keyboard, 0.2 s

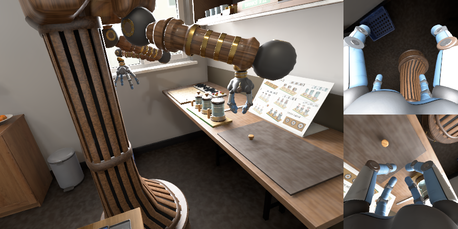R 331 414 942, 0 100 1, -39 0 92, 41, tips 0 -30 179, 31 0 178, 0 31 179, -31 0 179. L -445 360 1601, 0 100 0, 81 0 59, 195, tips 0 110 179, 110 0 179, 0 -110 179, -110 0 179. Base. Camera 570, -5 39 92, 99 12 0

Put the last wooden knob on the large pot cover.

R> d11 f14 s29 q8 x1
